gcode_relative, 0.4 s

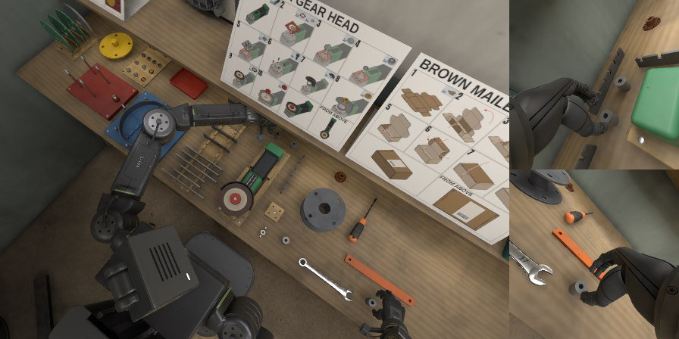R 332 -553 64, 0 0 -100, 100 9 0, 38, tips 12 15 104, 20 65 105, 5 64 105, -9 34 55, -18 33 50. L 676 44 55, 8 -5 -100, -81 58 -9, 37, tips 12 -14 104, 20 -64 105, 6 -64 105, -8 -33 56, -18 -33 50. Base. Camera 190 -158 1013, 29 18 -94, 57 -82 2

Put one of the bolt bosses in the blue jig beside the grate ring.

T2 G91 G1 X-0.5 Y-1.7 Z-21.8 A2.0 B2.7 C0.1 S37.6
